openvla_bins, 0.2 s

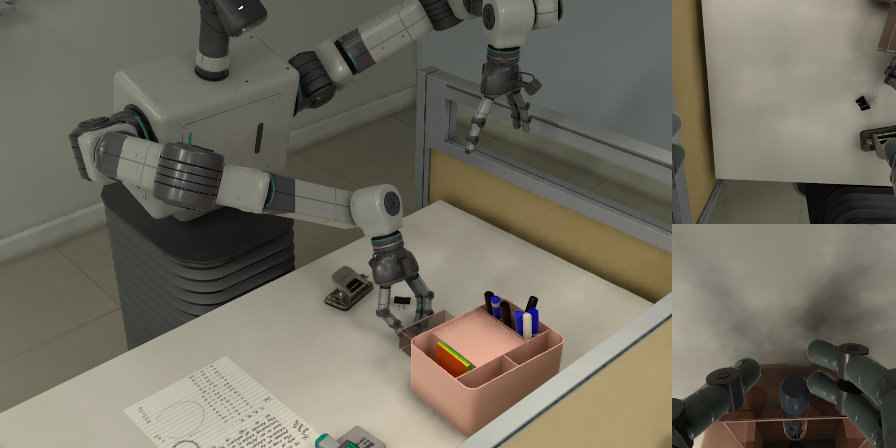R 141 190 1661, 27 95 14, 82 -30 48, 30, tips 0 -24 146, 12 23 146, -12 23 146. L 308 -171 1672, 2 86 51, -76 35 -55, 126, tips 0 75 145, 12 -74 147, -12 -74 147. Camera 1797, -2 -86 -51

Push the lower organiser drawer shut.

139 136 115 128 128 128 60 128 128 128 128 128 128 128 128 128 128 128 128 128 128 128 255 128 128 128 128 128 128 128 128 128
